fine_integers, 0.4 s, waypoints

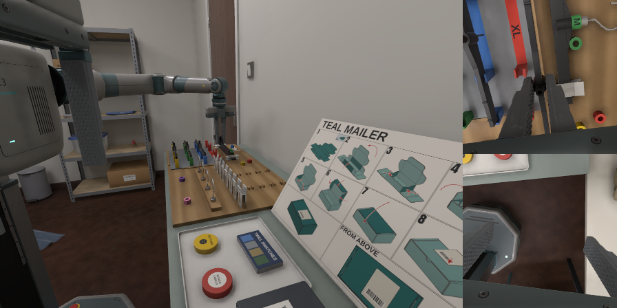R 456 -392 277, 0 0 -100, 0 -100 0, 128. L 613 471 104, 0 4 -100, 97 24 0, 17. Base. Camera 612 -589 352, 5 96 -29, 100 -6 -3
45636,-39223,27689,-31393,-9,35,12800,61333,47056,10437,-19220,-24523,-409,1742,0,0,0

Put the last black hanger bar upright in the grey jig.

45628,-39211,27699,-31402,-7,18,12800,56799,53255,10616,-19145,-24432,-476,32,-1,-11,-4
